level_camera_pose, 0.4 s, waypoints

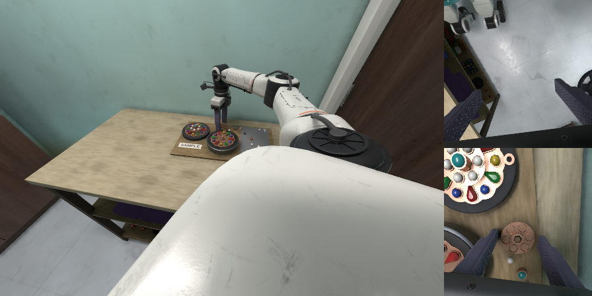R -3 451 670, 0 100 0, 40 0 92, 71. L -453 29 -183, 0 100 0, -49 0 -87, 128. Base. Head -61 43. Camera 484, 0 68 73, 100 0 0
R499613417500600500540500592071 L387507204500600500451500413128 B500500500 E500500

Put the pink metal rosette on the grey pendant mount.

R499613417500600500540500592053
